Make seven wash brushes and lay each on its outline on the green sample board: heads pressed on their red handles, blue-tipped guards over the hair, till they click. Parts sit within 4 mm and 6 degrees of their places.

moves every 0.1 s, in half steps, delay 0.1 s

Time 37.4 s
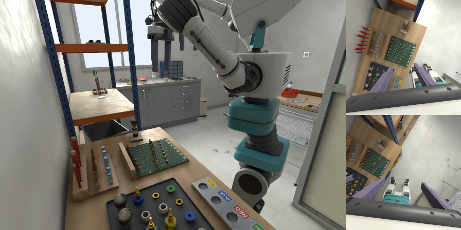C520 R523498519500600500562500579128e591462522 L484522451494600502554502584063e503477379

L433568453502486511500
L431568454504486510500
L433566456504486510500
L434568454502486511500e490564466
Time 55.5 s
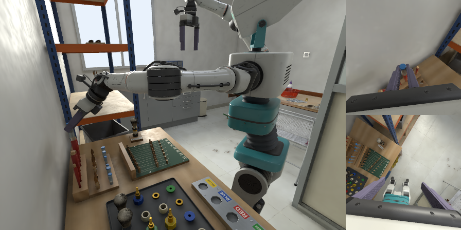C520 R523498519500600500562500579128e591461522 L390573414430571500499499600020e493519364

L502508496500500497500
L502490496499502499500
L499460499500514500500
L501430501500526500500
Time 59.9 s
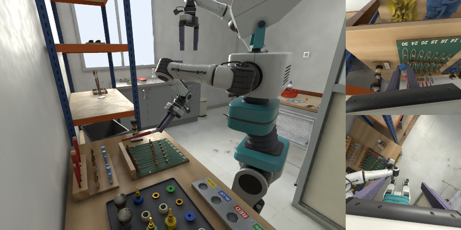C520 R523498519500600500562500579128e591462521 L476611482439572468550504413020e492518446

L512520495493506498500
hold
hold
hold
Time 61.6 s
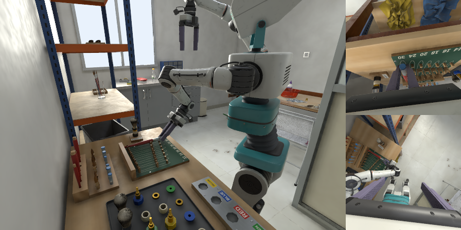C520 R523498519500600500562500579128e591462521 L478623481438571467546500411020e495527451

hold
L500500500500500500510
L500500500500500500505
hold
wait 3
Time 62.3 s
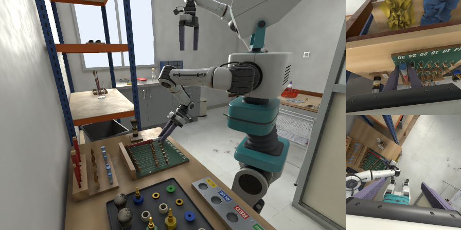C520 R523498519500600500562500579128e591462521 L478623481438571467546500411030e495527451

hold
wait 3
L499482499
L494464497500498500500
L478448488506492500500
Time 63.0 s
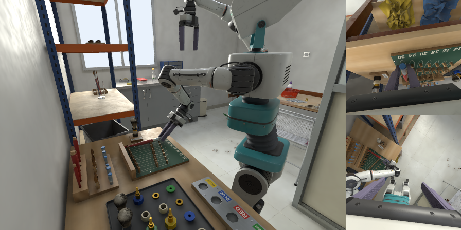C520 R523498519500600500562500579128e591462521 L478621481438571467546500411025e494526451

L462444475511484503500
L447452465518478505500
L437464457521472505500
L436470456522470507500e475472436
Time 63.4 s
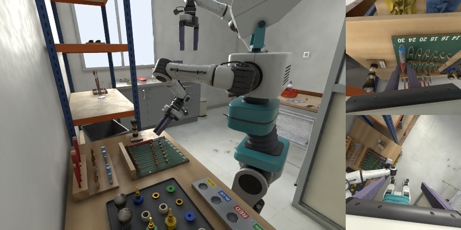C520 R523498519500600500562500579128e591462521 L471610476440572467556508417025e489518441

L443474458522470507500
L452480462522470507500
L456486467522470507500
L462492470521470505500
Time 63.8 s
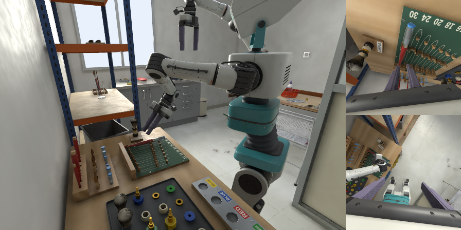C520 R523498519500600500562500579128e591462521 L458604467444576466572524435025e484513427

L466494471521470505500e487516447
L469494472522470507500
L469496469522470507500
L469496472522470507500
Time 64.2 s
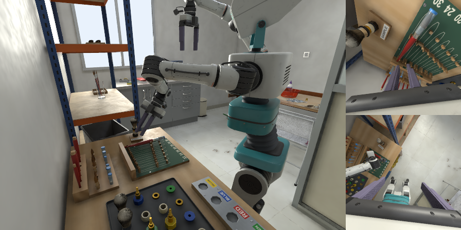C520 R523498519500600500562500579128e591462521 L450603460449579467583537458025e481515416

L470496473522470507500
L473498473522470507500
L473498473522470507500
L472498472522470507500
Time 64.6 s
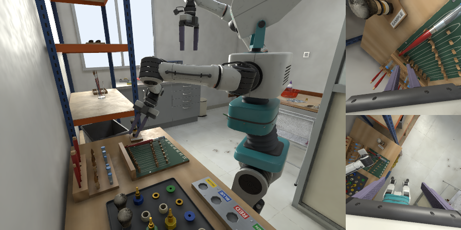C520 R523498519500600500562500579128e591462521 L444602454452582469588546485025e481516406

L472498472522470507500
L473498473524470505500
L472498475524470505500
L470498473522470507500
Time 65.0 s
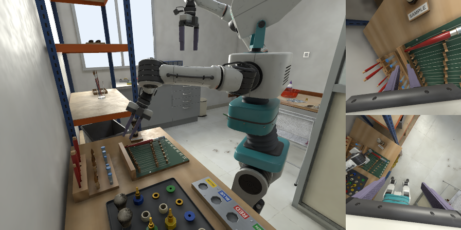C520 R523498519500600500562500579128e591462521 L437602448455585473585550515025e481517397

L472498475522470507500
L472498472522470507500e507498464
L472498472522470507500
L473496473522470507500
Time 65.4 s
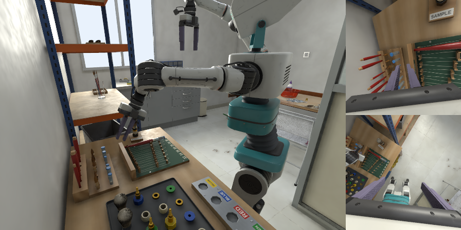C520 R523498519500600500562500579128e591462521 L431601442456587478576549542025e482518389

L473498473522470507500
L470498473522470507500
L472498472522470507500
L473498473524470505500
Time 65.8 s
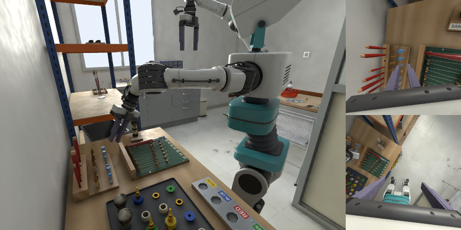C520 R523498519500600500562500579128e591462522 L425601436457588483561543566025e484519382

L473496473524470505500
L472496472522470507500
L470498473522470507500
L472498475522470507500
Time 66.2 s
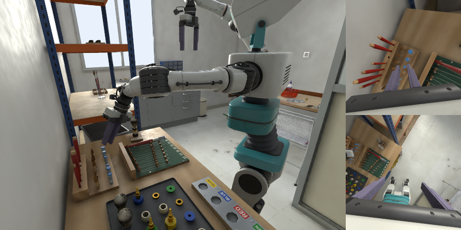C520 R523498519500600500562500579128e591462522 L419600430456589489542532585025e487521375

L473500473522470507500
L472502475524470508500
L470504476522470507500
L470510479522472507500
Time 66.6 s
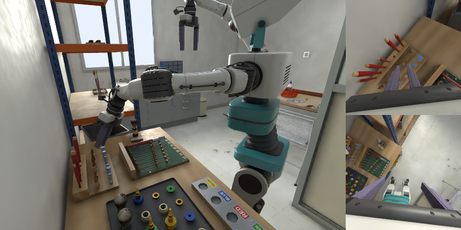C520 R523498519500600500562500579128e591462522 L412600424453588494519517597025e489523371

L468516483522472507500
L474520489515478505500
L483520496510486502500e495502507
L492512500e496498504
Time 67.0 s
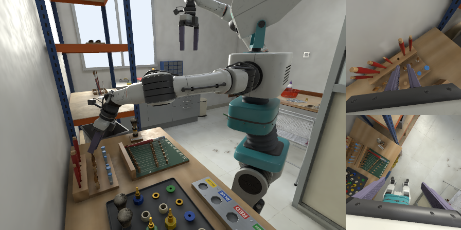C520 R523498519500600500562500579128e591462522 L406603420451587497498502600025e489525370

L497502500501498501500e499498501
L500500500
hold
hold
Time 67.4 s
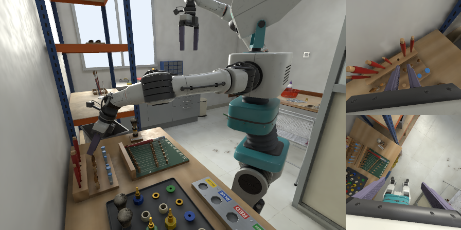C520 R523498519500600500562500579128e591462522 L405605420450587498495500600025e489524370

hold
hold
L500516500
L500536500
L500552500
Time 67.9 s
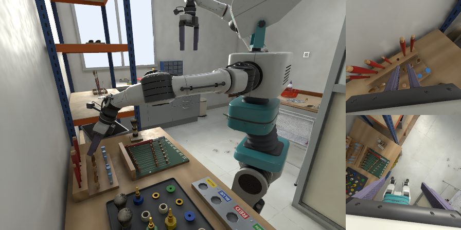C520 R523498519500600500562500579128e591462522 L405607420450587497495500600025e489525371

L499558501
L500552500
L500540500
L500524500
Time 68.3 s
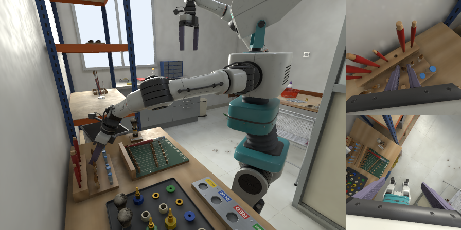C520 R523498519500600500562500579128e591462522 L405619420450587497495500600025e487529374

L500510500
hold
L500500500
L500500500500500500475
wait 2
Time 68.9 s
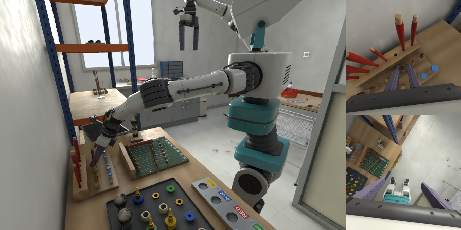C520 R523498519500600500562500579128e591462522 L405621420450587497495500600025e487530375

hold
hold
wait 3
L500486500
L500466500
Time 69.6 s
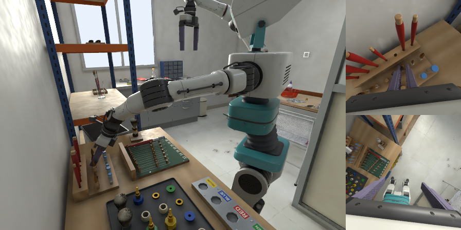C520 R523498519500600500562500579128e591462522 L405621420450587497495500600015e487530375

L500442500e506476483
L500426497e508470479
L503414489
L508412476
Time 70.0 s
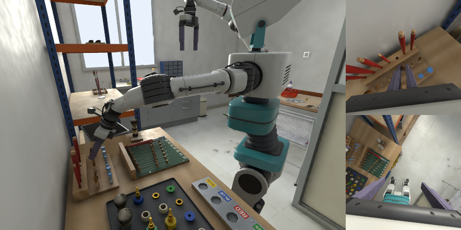C520 R523498519500600500562500579128e591462522 L405609420450586498495500600015e488525371

L515420460500502500500
L520428444500504500500
L521432437
L522434435
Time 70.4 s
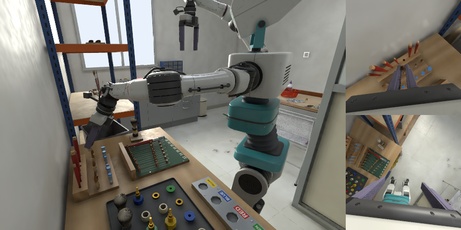C520 R523498519500600500562500579128e591462521 L408591411450586498497500600015e495522360

L519436434500502500500
L512442435
L490458441499502499500
L470476449
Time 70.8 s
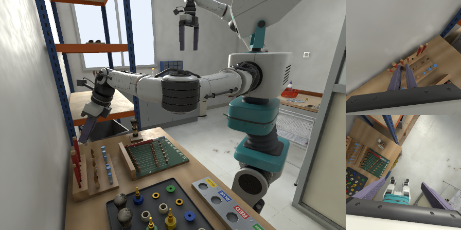C520 R523498519500600500562500579128e591462522 L412577397449586500499499600015e504523350

L463492466
L468500480
L483502491
hold
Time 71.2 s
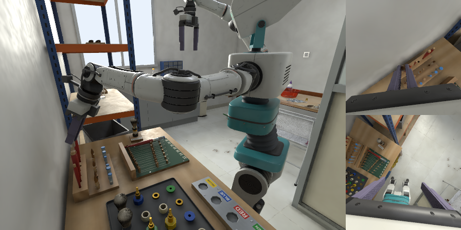C520 R522498519500600500562500579128e591462522 L405574389450587500499500600015e503523351

hold
hold
hold
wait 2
L499510501
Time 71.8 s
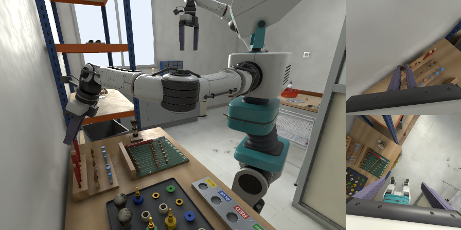C520 R523498519500600500562500579128e591462521 L405574389450587499499500600015e503523351

L499520501
L500520500
L500516500
L500514500
